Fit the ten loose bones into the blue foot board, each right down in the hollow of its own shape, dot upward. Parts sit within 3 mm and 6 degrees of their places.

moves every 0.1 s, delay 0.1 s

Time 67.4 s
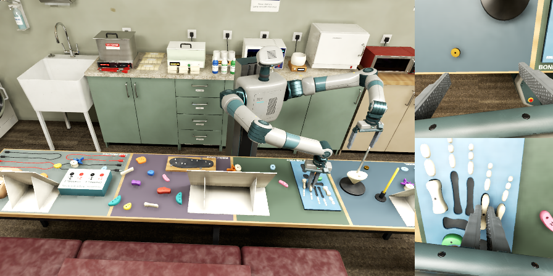C537 R643787515499600500402499518010e561698524 L722753562500600500400500491128e744680644

hold
hold
hold
R499499501500500499515
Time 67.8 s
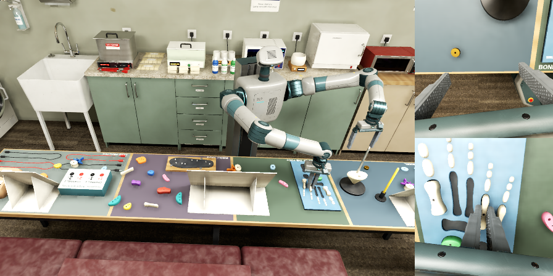C537 R643788515500600500402500518010e561698524 L722753562500600500400500491128e744680644

R499499501500500499505
hold
hold
R499497501
R498492501
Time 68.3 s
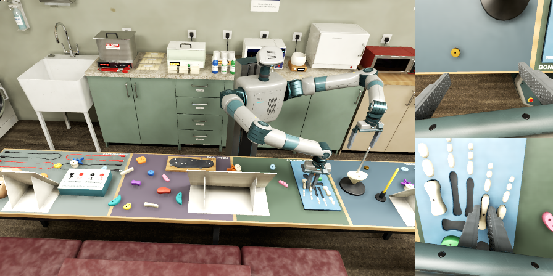C537 R643788515500600500402500518015e561698524 L722754562500600500400500491128e744680644

R498486501
R499479500
R491476501500500500513
R477476502
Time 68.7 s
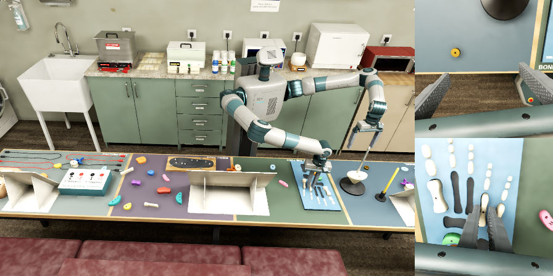C537 R643785515500600500402500518015e560696524 L722753562500600500400500491128e744680644

R459479504500500500523
R444484506
R436488509500500500513e441485495
R433491511e439486498
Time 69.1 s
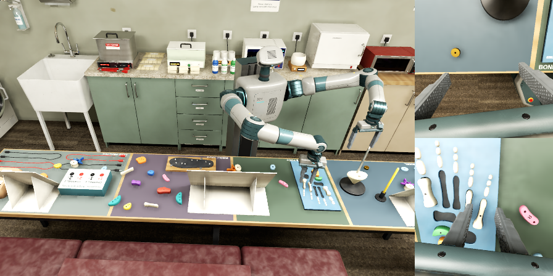C537 R632777516501600500402501518042e548691522 L722754562500600500400500491128e744680644

R432492513
R432494514
R432495514
R432496515
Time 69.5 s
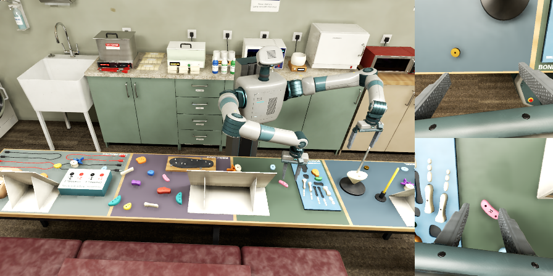C537 R609775519501600499402501518055e525686522 L722754562500600500400500491128e744680644

R432496515e437498513
R432497515e437498517
R432497516
R432498516
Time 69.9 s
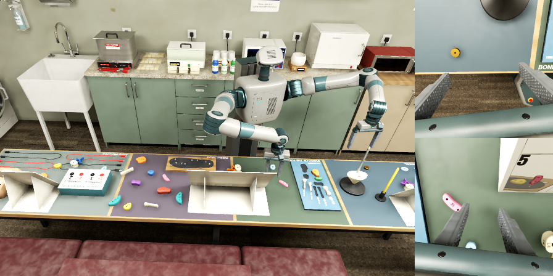C537 R583773525501600499402501518055e496685528 L722753562500600500400500491128e744680644

R432498516
R432499515
R433498515e438511536
R433499514e440513540
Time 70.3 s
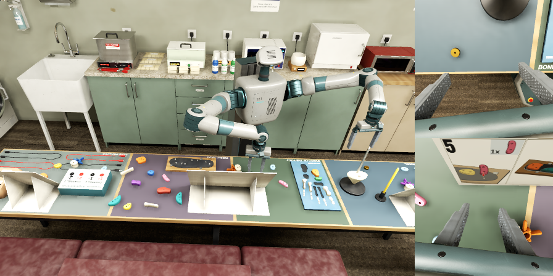C537 R562773529501600499402501518055e479688535 L722753562500600500400500491128e744680644

R433499514500502501500e440516545
R432500513501505501500e442521549
R432500512501510501500e443524554
R432500511501516501500
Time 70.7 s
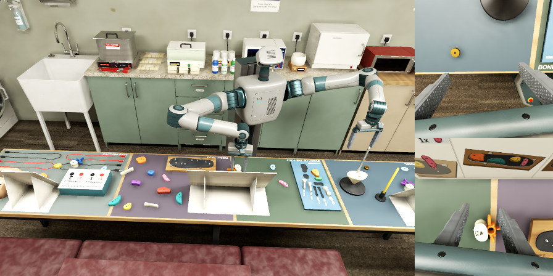C537 R539773533501600499402501520055e456693551 L722753562500600500400500491128e744680644

R432500509500520501500
R432501508500522501500
R432501507500523501500
R431501505500523501500
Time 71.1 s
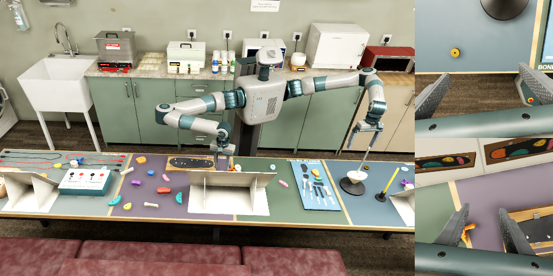C537 R516773536501600500408501540055e438705572 L722753562500600500400500491128e744680644

R431502502500524501500
R431502500500523501500e483532552
R431503498501523501500e488530545
R432502495500523501500e493526537
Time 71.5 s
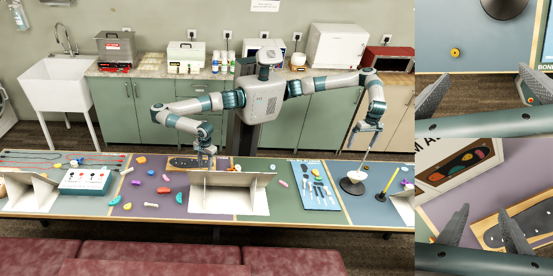C537 R492774537501600500423501563055e429717593 L722753562500600500400500491128e744680644

R432503491500524501500e495518530
R432503487500524502500e497514522
R433504483500523502500
R435504479500523502500
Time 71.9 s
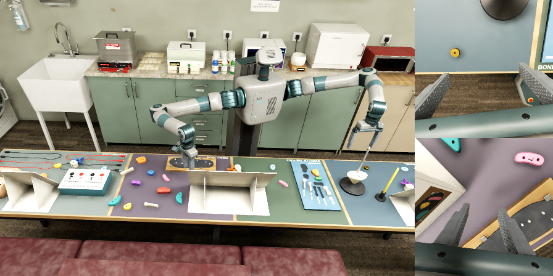C537 R469775534502600500443501582055e426725606 L722753562500600500400500491128e744680644

R438506473500523501500
R441506466500523501500e502491483
R451506460500522501500
R464506458499520502500
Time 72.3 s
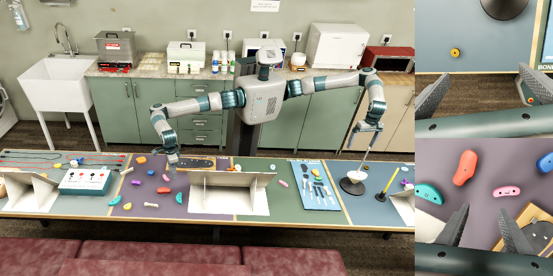C537 R448777525502600501467500594055e426724606 L722753562500600500400500491128e744680644

R478505463499516502500
R490503472499511502500
R497501482499506501500
R500499491499503501500
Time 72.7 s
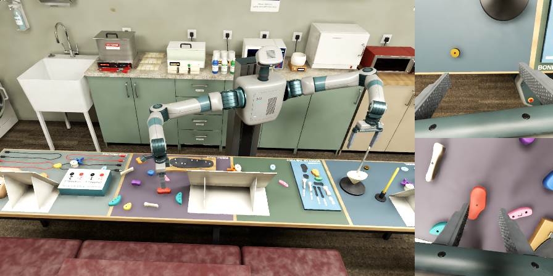C537 R438780511501600501488499599055e428718595 L722753562500600500400500491128e744680644

R500499497
hold
hold
hold
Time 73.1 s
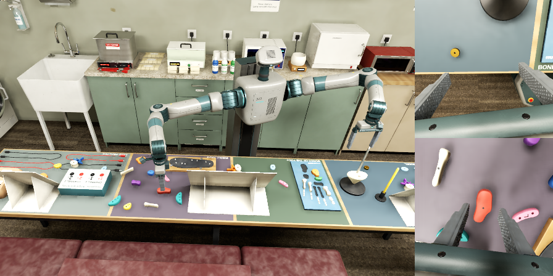C537 R438780509500600500489500599055e428718594 L722753562500600500400500491128e744680644

hold
hold
R502498501
hold
R502498502
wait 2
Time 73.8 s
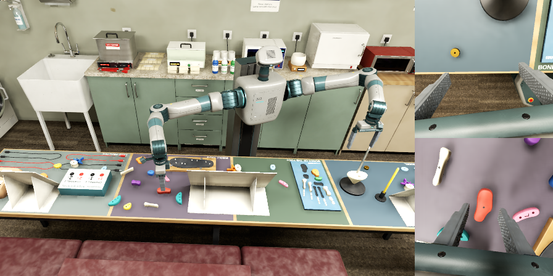C537 R439780510500600500489500599055e428718594 L722753562500600500400500491128e744680644

R501499501
R501500501
R501507501
R501515501
R501521502
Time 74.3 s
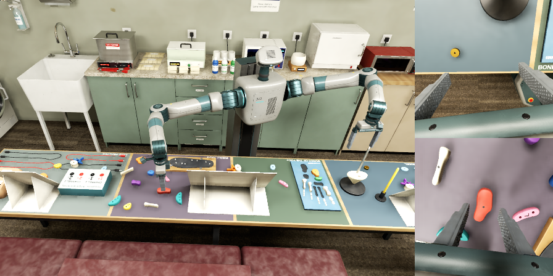C537 R439781510500600500489500599055e428718594 L722753562500600500400500491128e744680644

R501522502
R501518502
R501511501
R501505501
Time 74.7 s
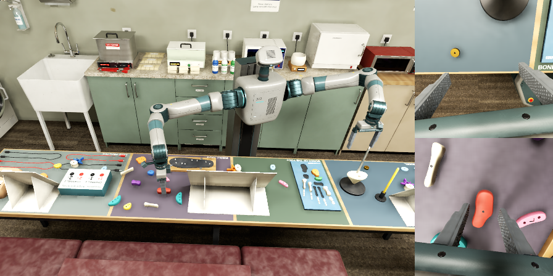C537 R439789510500600500489500599055e428718594 L722753562500600500400500491128e744680644

hold
R500499501
R500499501500500500460
R500498501500500500460
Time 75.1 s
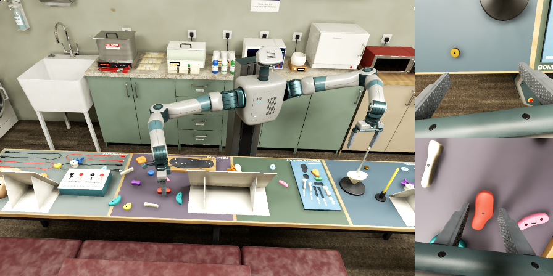C537 R439790510500600500489500599053e428718594 L722753562500600500400500491128e744680644

R500499501500500500462
hold
R500498501
R501493501
R501486501
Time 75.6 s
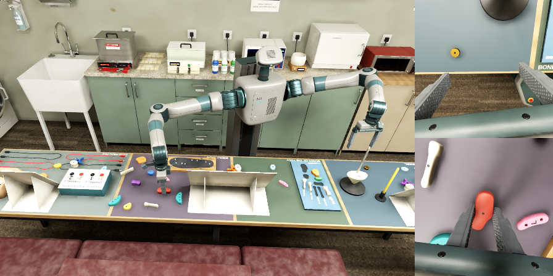C537 R439790510500600500489500599034e428718594 L722753562500600500400500491128e744680644

R501477501
R500471501
R500473501
R500479501e501500498
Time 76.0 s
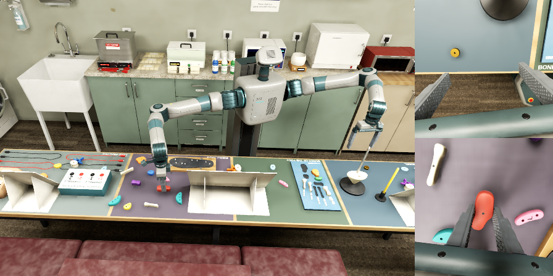C537 R439782510500600500489500599034e428717595 L722753562500600500400500491128e744680644

R501488501e501501498
R501494501e501502498
hold
hold
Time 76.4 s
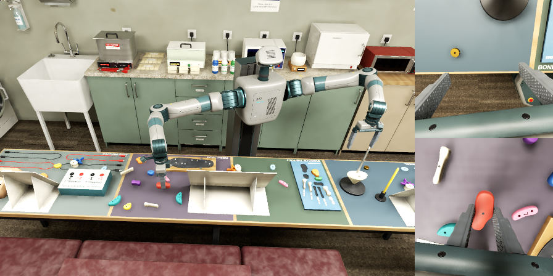C537 R439779510500600500489500599034e428718594 L722753562500600500400500491128e744680644

R500498501
R501498501
R510494504500502500500
R521489508500505500500
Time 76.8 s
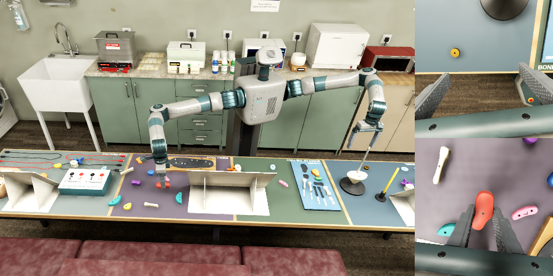C537 R440778510500600500490500599034e428718594 L722753562500600500400500491128e744680644

R535483517499508500500
R545479526500511500500
R552477534500514500500
R555476538501515499500e498508509
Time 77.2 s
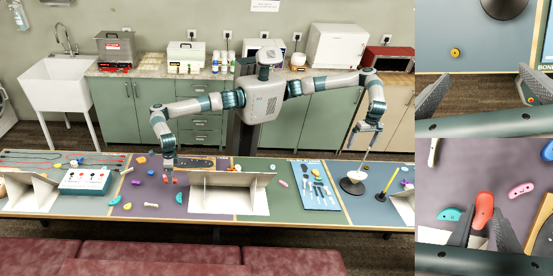C537 R454772517499600499502501600034e427720597 L722753562500600500400500491128e744680644

R556477539501515499500
R557478539501515499500
R559480537501515499500
R561481535501515499500
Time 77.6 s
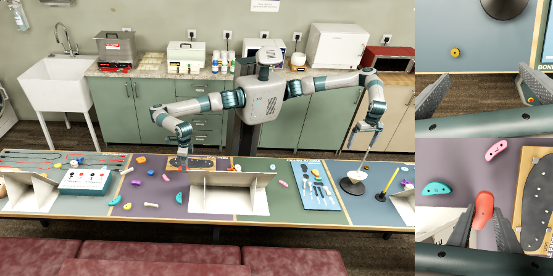C537 R473765530499600499520501598034e427721599 L722753562500600500400500491128e744680644

R562483532501515499500
R564484529501515499500
R566485525501515499500
R568487521501515499500
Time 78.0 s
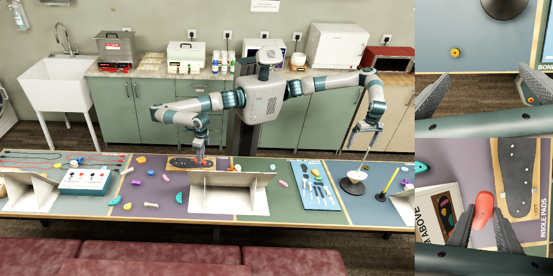C537 R492760540499600499535501594034e428716593 L722753562500600500400500491128e744680644

R570488517501515498500
R570490514501516498500e530457445
R571491510500516498500e536452443
R571492507500516499500
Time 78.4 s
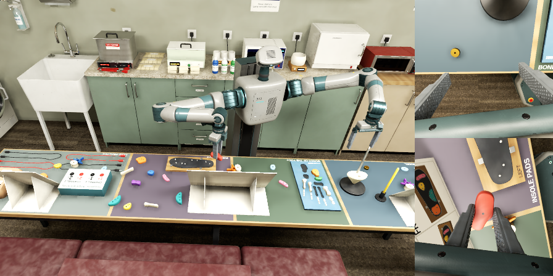C537 R515756545499600500552500586034e435705577 L722753562500600500400500491128e744680644

R572494504500515499500
R572496503500515499500
R573498500500515498500e565460445
R572499499500515498500e569464450
